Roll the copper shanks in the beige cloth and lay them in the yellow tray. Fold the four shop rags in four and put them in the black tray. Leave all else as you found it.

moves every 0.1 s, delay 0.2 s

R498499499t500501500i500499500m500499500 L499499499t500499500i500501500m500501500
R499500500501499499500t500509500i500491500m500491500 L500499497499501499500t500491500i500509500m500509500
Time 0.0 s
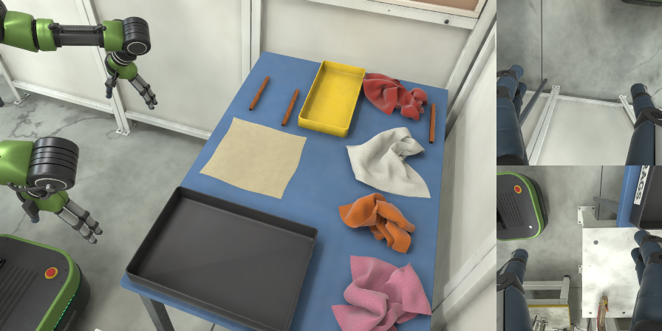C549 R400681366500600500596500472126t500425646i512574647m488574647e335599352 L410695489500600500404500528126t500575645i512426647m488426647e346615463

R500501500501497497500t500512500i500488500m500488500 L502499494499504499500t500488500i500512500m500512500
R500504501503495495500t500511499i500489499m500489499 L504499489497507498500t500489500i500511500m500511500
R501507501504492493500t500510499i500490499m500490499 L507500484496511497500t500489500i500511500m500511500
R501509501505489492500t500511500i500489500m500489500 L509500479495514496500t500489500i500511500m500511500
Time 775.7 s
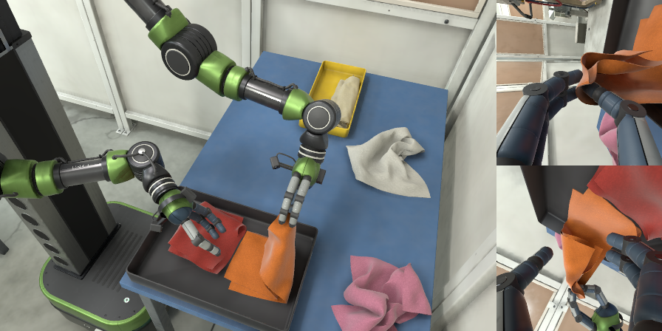C549 R482693364570563465499550587066t500458645i512541647m488541647e358660383 L522677367463528412510596526000t500512645i512496648m488496647e465630453

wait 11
R500499501500502499500t500496500i500504500m500504500
R502499502501503498500t500493500i500507500m500507500
R504500503502506496500
R505500504503507495500t500496500
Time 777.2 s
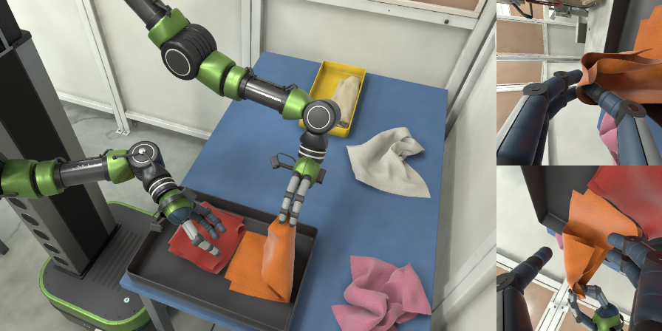C549 R482693364570562464500550587070t500456645i512543647m488543647e358660383 L521676367463528411510596526000t500512645i512496648m488496647e465630453

R506500505504508494500
R506500505504509494500
R506500505504509494500
R506500505504509494500
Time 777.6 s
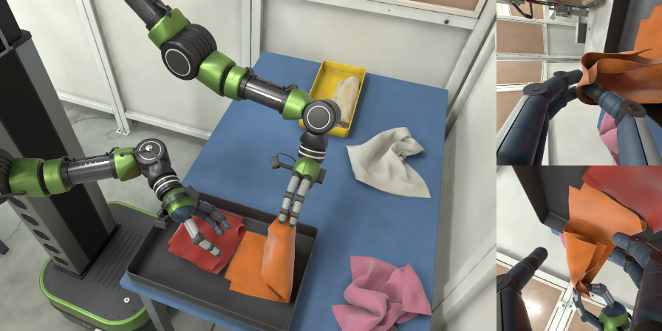C549 R484693365570560461509546588079t500451645i512548647m488548647e361660384 L522677367463528411510596526000t500512645i512496648m488496647e465630453

R506500505504509494500
R506500505504510494500
R506500505504510494500
R506500505504509494500
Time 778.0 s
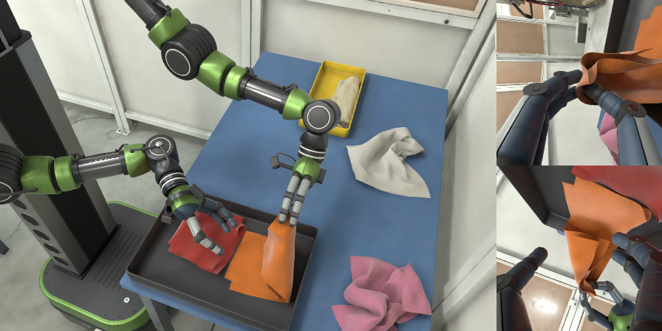C549 R486693367570557456522541588080t500451645i512548647m488548647e367660385 L522676367463528411510596526000t500512645i512496648m488496647e465630453

R506500505504509494500
R506500505504509494500
R506501505504509494500
R506501505505509494500
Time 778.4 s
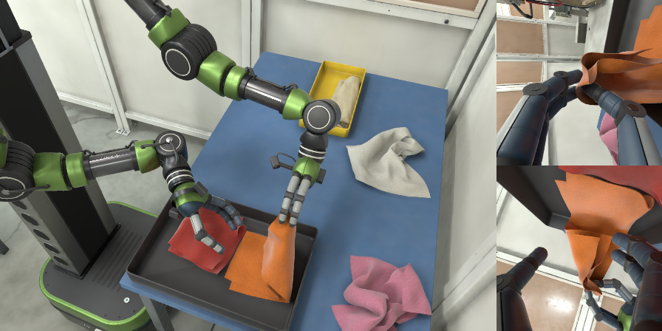C549 R488693368569554451534535587080t500451645i512548647m488548647e372659387 L522676367463528411510596526000t500512645i512496648m488496647e465630453

R506501505505509495500
R507500505504509494500
R506500504504509494500
R506500505504509494500
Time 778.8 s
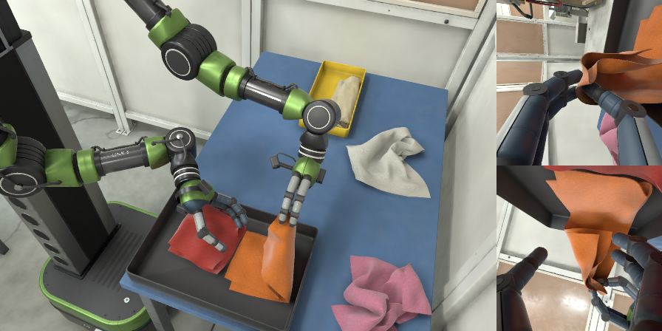C549 R490694369567552447545529585080t500451645i512548647m488548647e378659389 L522676367463528411510596526000t500512645i512496648m488496647e465630453

R506500504504509494500
R507500505504509494500
R507501504505509494500
R506500505505509494500
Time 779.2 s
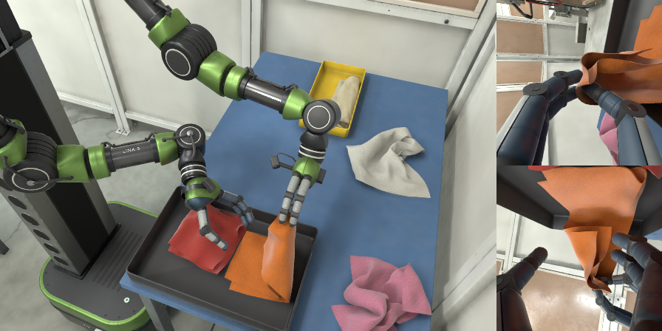C549 R493694371565550443555522581080t500451645i512548647m488548647e384657391 L522676367463528411510596526000t500512645i512496648m488496647e465630453

R506500504504509495500
R506500505504509495500
R506500505504509494500
R506500505504509494500
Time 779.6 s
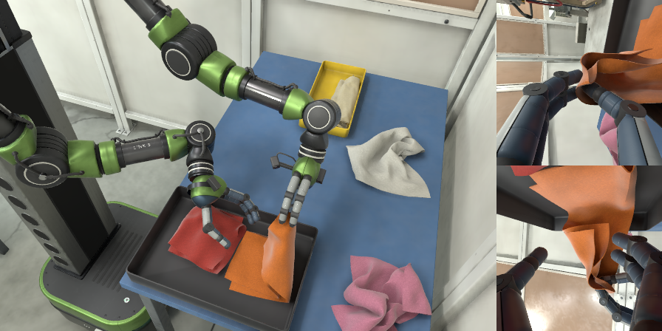C549 R495694372562548438564514575080t500451645i512548647m488548647e390656393 L522677367463528411510596526000t500512645i512496648m488496647e465630453

R506500504504509494500
R507500504504509495500
R510501501504508495500
R512502498504507496500
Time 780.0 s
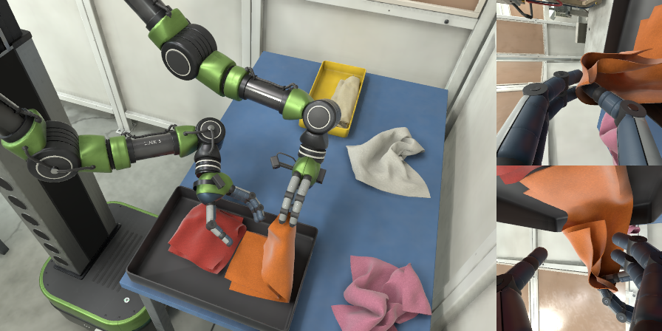C549 R497695373559547434572506569080t500451645i512548647m488548647e396653395 L522677367463528411510596526000t500512645i512496648m488496647e465630453

R516504493
R520506489
R521507485
R521507483
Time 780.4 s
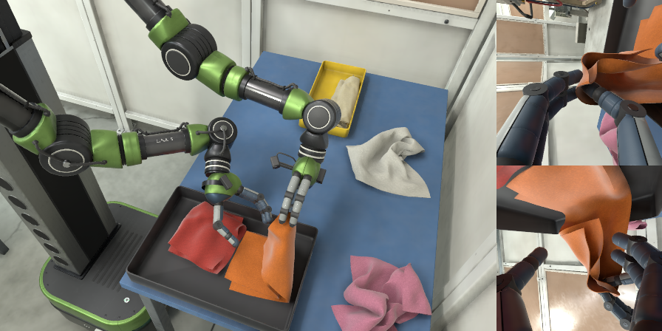C549 R502696373556547432577500564080t500451645i512548647m488548647e403650397 L522676367463528411510596526000t500512645i512496648m488496647e465630453

R517506480
R511504477
R505503478 L498499500
R501501481
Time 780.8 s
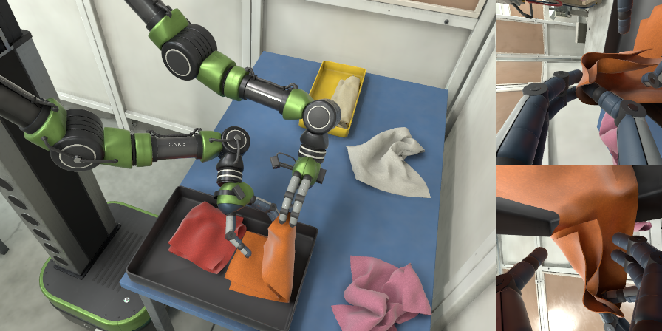C549 R509698367556547432577500563080t500451645i512548647m488548647e410646396 L522677367463528411510596526000t500512645i512496648m488496647e465630453

R499500488
hold
hold
hold
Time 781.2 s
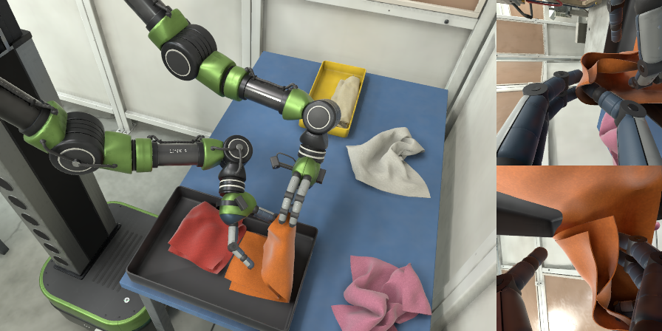C549 R510699361556547432577500563080t500451645i512548647m488548647e411646394 L521677367463528411510596526000t500512645i512496648m488496647e465631453

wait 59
Rt500503500i500497500m500498500
Rt500505500i500495500m500495500
R499499500t500505500i500495500
Rt500505500i500495500m500495500
Rt500505500i500495500m500495500
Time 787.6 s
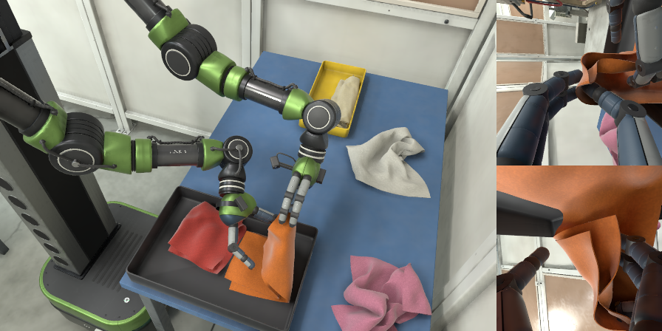C549 R510699361556547432577500563073t500454645i512545647m488545647e411646394 L522677367463528411510596526000t500512645i512496648m488496647e465631453

Rt500505500i500495500m500495500
Rt500505500i500495500m500495500
Rt500505500i500495500m500495500
Rt500505500i500495500m500495500
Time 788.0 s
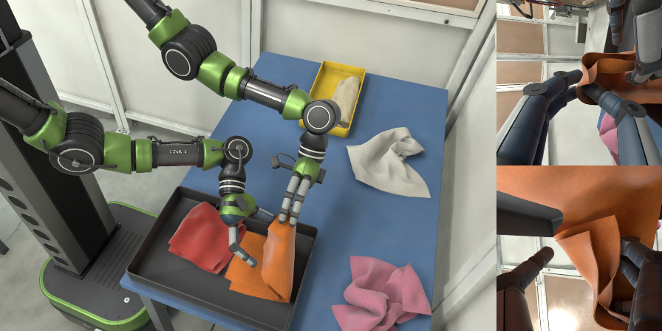C549 R510699361556547432577500563062t500460645i512539647m488539647e411646394 L522677367463528411510596526000t500512645i512496648m488496647e465631453

Rt500505500i500495500m500495500
Rt500505500i500495500m500495500
Rt500505500i500495500m500495500
Rt500505500i500495500m500495500
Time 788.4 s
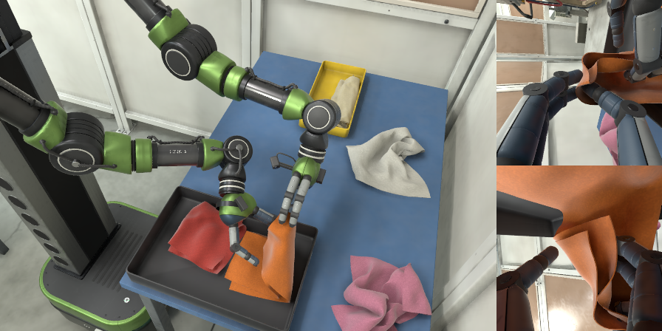C549 R510699361556547432577500563051t500466645i512534647m488534647e411646394 L522677367463528411510596526000t500512645i512496648m488496647e465631453

Rt500505500i500495500m500495500
Rt500505500i500495500m500494500
Rt500505500i500495500m500495500
Rt500505500i500495500m500495500
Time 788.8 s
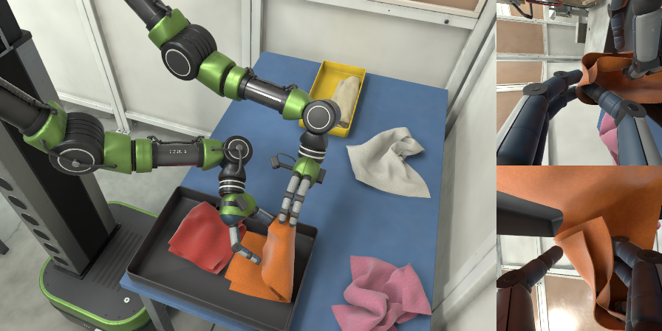C549 R510699361556547432577500563039t500472645i512528647m488528647e411646394 L522677367463528411510596526000t500512645i512496648m488496647e465631453

Rt500505500i500495500m500495500
Rt500505500i500495500m500494500
Rt500505500i500495500m500495500
Rt500505500i500495500m500494500
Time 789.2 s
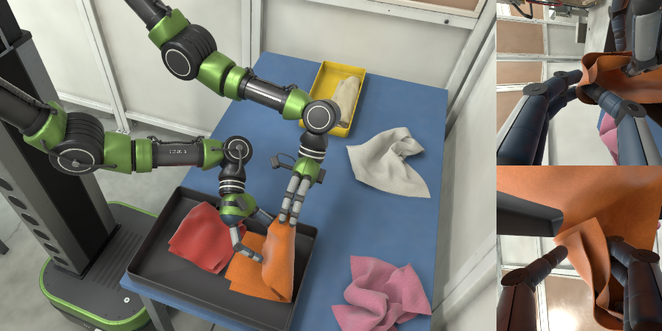C549 R510699361556547432577500563027t500478645i512522647m488522647e411646394 L522677367463528411510596526000t500512645i512496648m488496647e465631453

Rt500505500i500495500m500494500
Rt500505500i500495500m500494500
Rt500505500i500495500m500494500
Rt500505500i500495500m500494500
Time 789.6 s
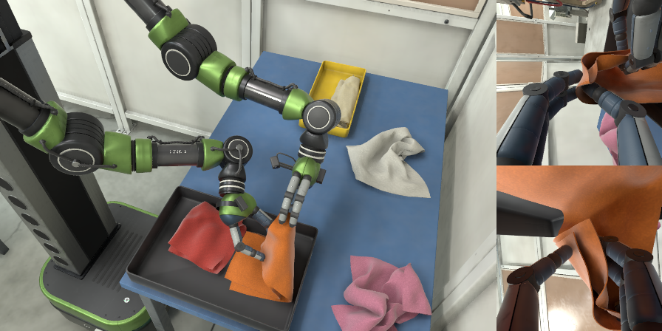C549 R510699361556547432577500563015t500484645i512516647m488515647e411646394 L522677367463528411510596526000t500512645i512496648m488496647e465631453

Rt500505500i500495500m500494500
Rt500505500i500495500m500494500
Rt500505500i500495500m500494500
Rt500505500i500494500m500494500
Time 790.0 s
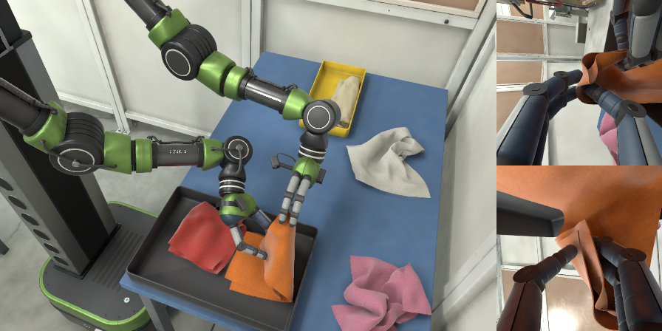C549 R510699361556547432577500563003t500490646i512511647m488508647e411646394 L522677367463528411510596526000t500512645i512496648m488496647e465631453

Rt500502499i500493499m500492499
Ri500492499
Ri500492499m500495498
Rt500512495i500492496m500491495
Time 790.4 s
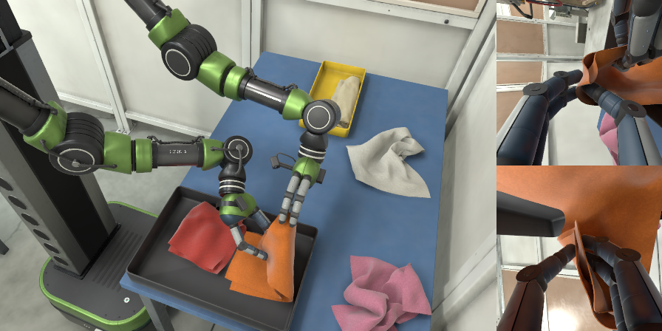C549 R510699361556547432577500563001t500489647i512508648m488506649e411646394 L522677367463528411510596526000t500512645i512496648m488496647e465631453

Rt500521491i500487493m500485492
Rt500528485i500482489m500479488
Rm500479489
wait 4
R498500499
hold
hold
hold
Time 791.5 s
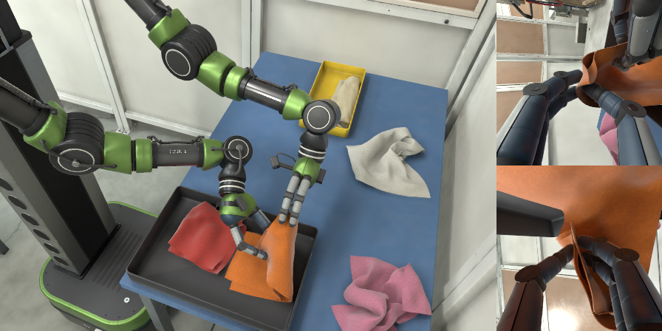C549 R510699361556547432577500563000t500489646i512506647m488506648e411646394 L522677367463528411510596526000t500512645i512496648m488496647e465631453

hold
hold
hold
R498500500500500499500
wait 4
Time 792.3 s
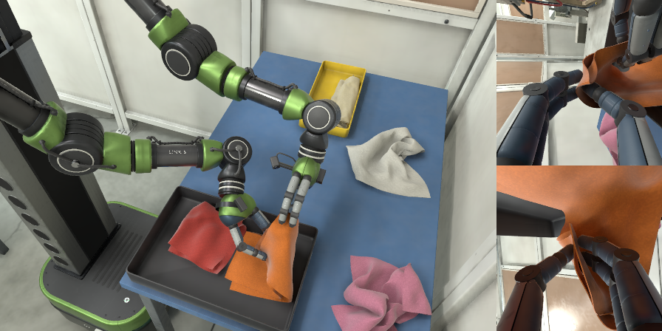C549 R509699361556547432577500563000t500489646i512506647m488506648e411646394 L521677367463528411510596526000t500512645i512496648m488496647e465631453

hold
R498500499
hold
hold
hold
hold
R498500500
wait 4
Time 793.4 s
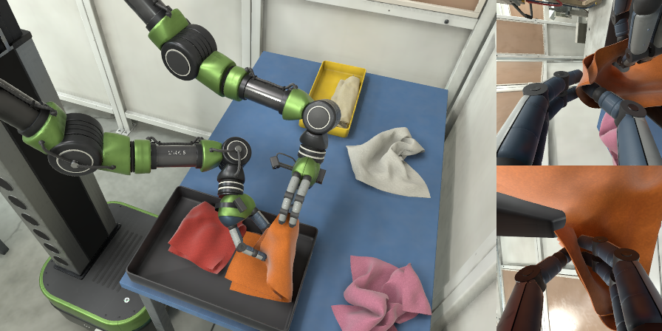C549 R509700360556547432577500564000t500489646i512506647m488506648e410647394 L521677367463528411510596526000t500512645i512496648m488496647e465631453

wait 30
R498499499499499501500 L499500501
R498499498498497503500 L499500501501500500500
R497498497497495505500 L498502501502500500500
R498498497497493507500 L497503501503500500500
R498497497496492508500 L497504501504500500500
R498497497496491508500 L497504502504500500500
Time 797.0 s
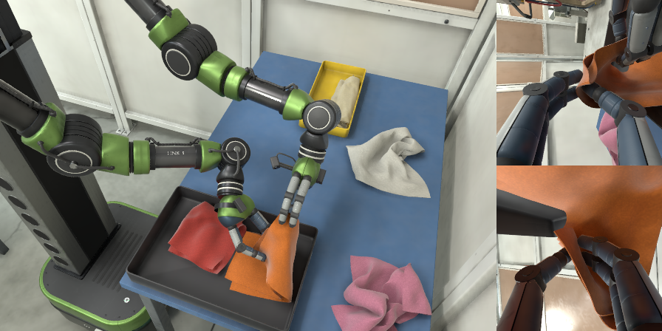C549 R509700360557547432576503565000t500489646i512506647m488506648e409647393 L522677367463528412510596526000t500512645i512496648m488496647e465630453

R498497497496491508500 L497504502504500500500
R498497497496491508500 L496504502504500500500
R498497497496491508500 L496504501504500499500
R498498496496491508500 L497504501504500499500
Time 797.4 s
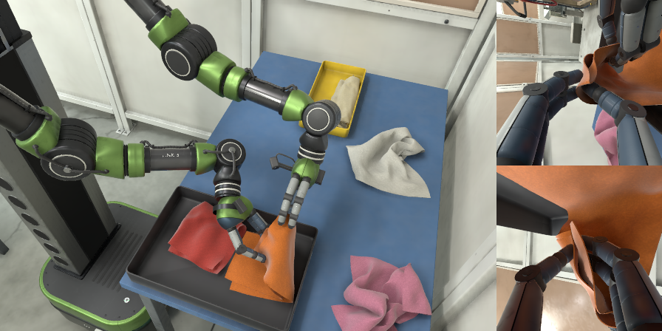C549 R508699359558550436568513572000t500489646i512506647m488506648e406649392 L521679368463532413510595530000t500512645i512496648m488496647e465630453

R498497496496491508500 L497504501504500500500
R498497497495491508500 L497504502504500500500
R498497497495491508500 L497504502504500500500
R498497497495491508500 L497504502504500500500
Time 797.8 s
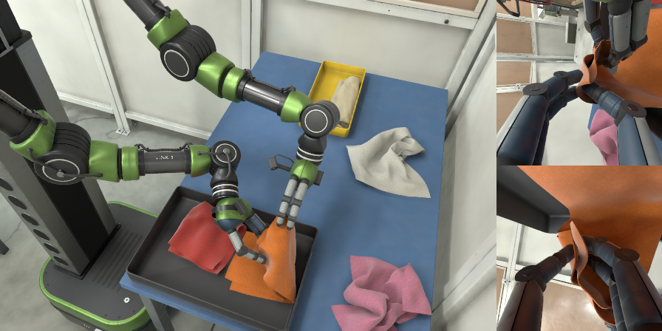C549 R508699358560553440559522578000t500489646i512506647m488506648e403651391 L520681368463536414511593535000t500512645i512496648m488496647e465630452

R498497497496491508500 L497504502504500500500
R498497497496491508500 L497504501504500500500
R498497497496491508500 L497504501504500500500
R498497497496491508500 L497504502504500500500
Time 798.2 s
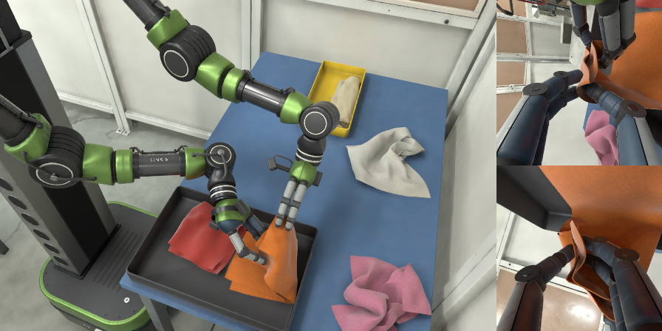C549 R508698357561556443548531582000t500489646i512506647m488506648e399652390 L520682368463540416510592539000t500512645i512496648m488496647e465630451

R498498497496491508500 L497504502504500500500
R498497497495491508500 L497504502504500499500
R498497497495491508500 L497503501504500499500
R498497497496490508500 L497503501504501499500
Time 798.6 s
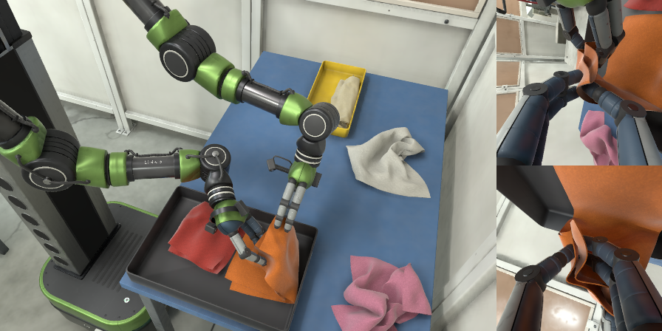C549 R508698356561559447536539585000t500489646i512506647m488506648e396654389 L519684369463543418510590543000t500512645i512496648m488496647e465630451

R498498497496490509500 L497503501504501500500
R499497497496491508500 L497503502504501499500
R499497497495491508500 L497503502504500499500
R498497497496491508500 L497503502504500499500
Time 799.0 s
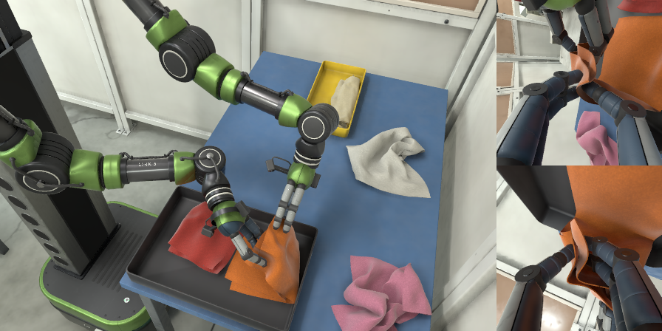C549 R507697355560562451523545586000t500489646i512506647m488506648e393655388 L519685369463547420511588547000t500512645i512496648m488496647e465629450

R498498497496491508500 L497503502504500499500
R498498497496491508500 L496503502504500499500
R498498498496491508500 L496502501504501499500
R498498498495491509500 L497503501504501499500
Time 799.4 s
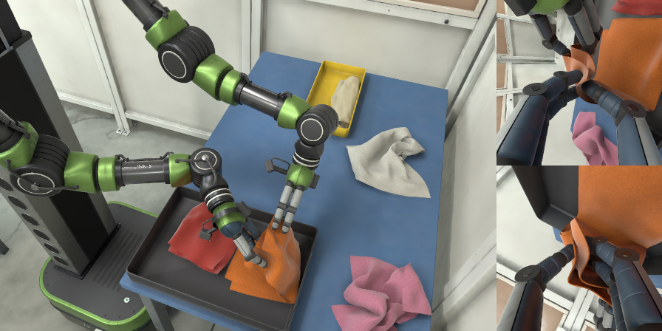C549 R507697354559566454510551585000t500489646i512506647m488506648e391656387 L518687370463551423512585551000t500511645i512496648m488496647e464629449

R498498498495491509500 L497502501504501499500
R498499497496491508500 L497502502504500499500
R498499497496491508500 L497502502503500499500
R498499498496491508500 L496502502503500499500
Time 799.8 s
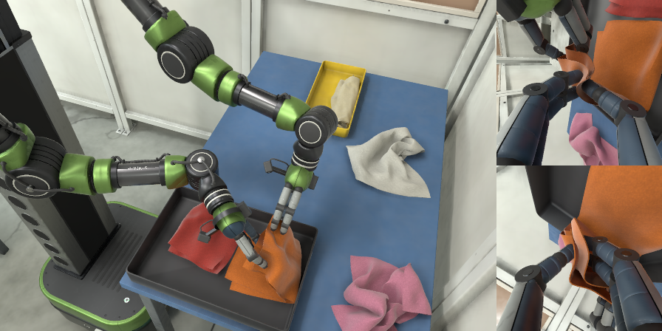C549 R507696354557570456496556583000t500489646i512506647m488506648e389656386 L518688370463555425513583554000t500511645i512496648m488496647e464629448

R498499498496491508500 L496503501504501499500
R499499498496491508500 L496503501504501499500
R499498498496491508500 L497502501504501499500
R498499498496491509500 L497502502504500499500
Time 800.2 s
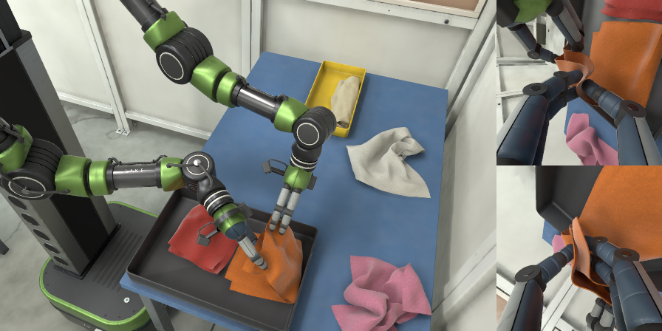C549 R507696353554573459482558579000t500489646i512506647m488506648e387657385 L517689371463558427514581557000t500511645i512496648m488496647e463630448

R498498498496491509500 L497502502504500499500
R498498498496491508500 L497502502504500499500
R499498498496490508500 L497503502504500499500
R498499498496490508500 L497503502504501499500
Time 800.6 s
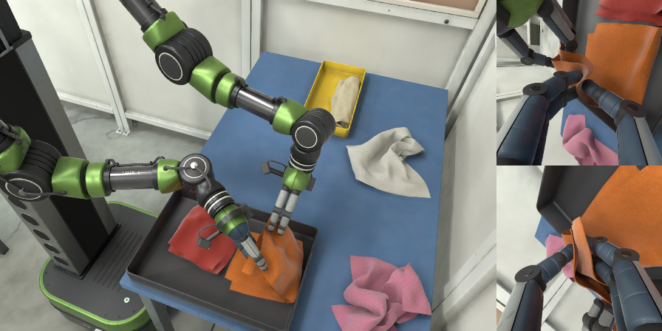C549 R506696352551576461469559574000t500489646i512506647m488506648e386657385 L516690371463562430516578561000t500511645i512496648m488496647e463629447

R499499498495491508500 L496503501503501499500
R498499498495491508500 L496502501503501499500
R499499498496491508500 L497502501504500499500
R498498498496491509500 L497502502504500499500
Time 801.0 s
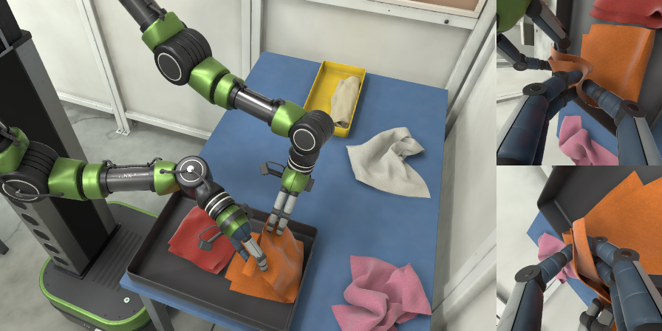C549 R506696351548579462456559567000t500489646i512506647m488506648e385657384 L516692371464565433517575564000t500511645i512496648m488496647e463629446

R498498498496491508500 L497502502504500499500
R498498498496491508500 L497502502504501499500
R498499498496491508500 L497502502504501499500
R499499498496491509500 L497502501504501499500i500520489
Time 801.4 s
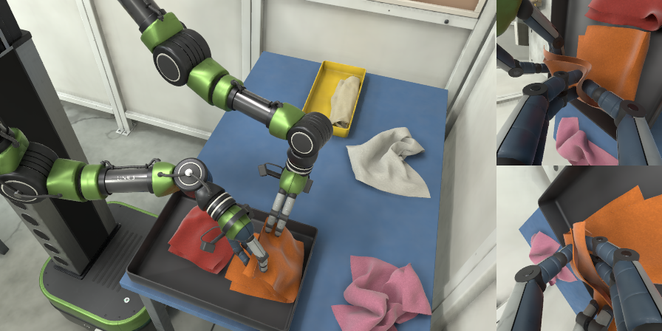C549 R506696351544582463444557560000t500489646i512506647m488506648e385657384 L515693372464568436517572567000t500511645i512496648m488496647e462629445

R499499498496491509500 L497502502504500499500
R499498498496491508500 L497502502504500499500
R499498498497492507500 L497502502503500499500
R499498498497494505500 L497502502
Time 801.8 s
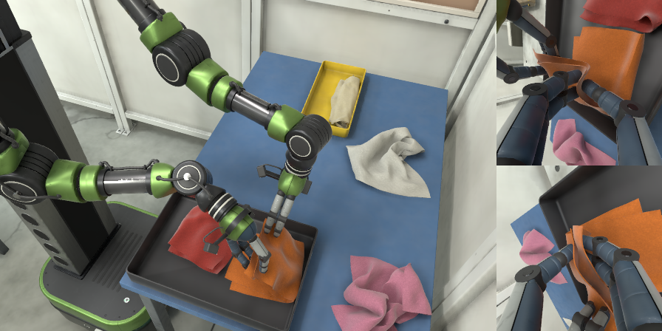C549 R505696350539584463432553551000t500489646i512506647m488506648e385657383 L514694372464571440519569570000t500511645i512495648m488496647e462628444

R499499499498496503500 L498501502502501499500
hold
R499499500
L499499501500500500500
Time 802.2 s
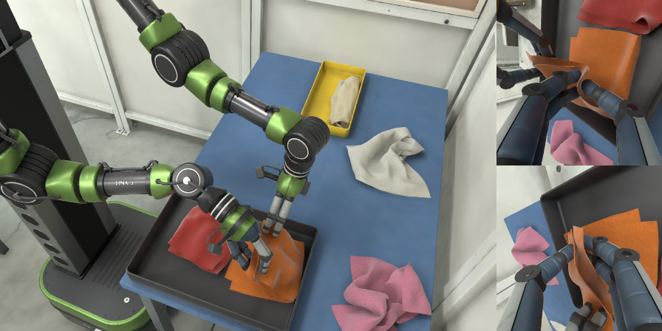C549 R505696349536586463425550544000t500489646i512507647m488506648e385657383 L514695372465573442519567572000t500511645i512495648m488496647e461628444

hold
hold
L499499502
hold
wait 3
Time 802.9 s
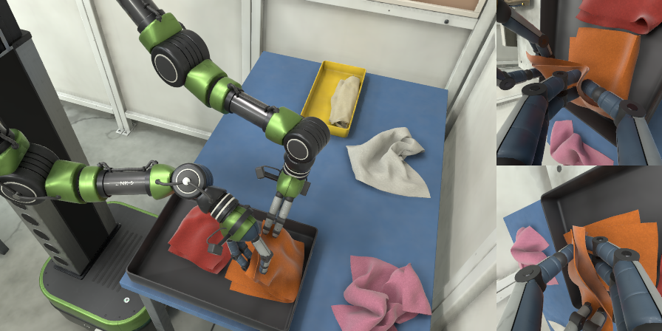C549 R505696349536586463425550543000t500489646i512507647m488506648e385657383 L514695372465573442520566572000t500511645i512495648m488496647e461628443

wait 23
R498500501 L498500502501500499500
R497501501 L497501502502500498500
R496503502 L496503502504501497500
R495505502501500500500 L495504502505501496500
R495506502 L494505502506501496500
R494506502 L493506502507501496500
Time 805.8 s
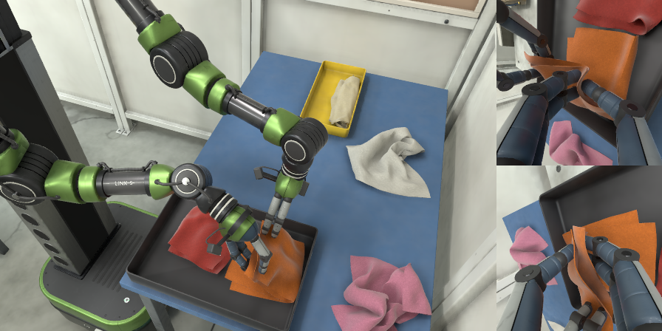C549 R505697350536586463425550543000t500489646i512507647m488506648e385657383 L513696372466576444521564574000t500511645i512495648m488496647e461629443

R494506502501499500500 L493506503507501495500
R494506503 L493506503507501495500
R494506503501499499500 L493506503506501495500
R494506503 L493505502506501495500
